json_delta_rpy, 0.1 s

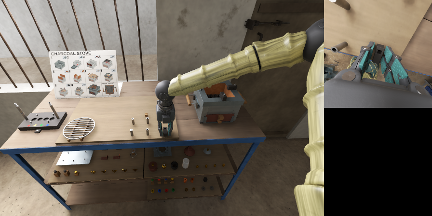R 658 -109 36, 0 0 -100, -8 -100 0, 29. Base. Head -9 39. Camera 135 -13 617, 76 -12 -64, -15 -99 0

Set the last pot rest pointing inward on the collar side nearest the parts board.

{"arm": {"position": {"x": 0.0, "y": -0.2, "z": 0.3}, "grip": 0.00}}
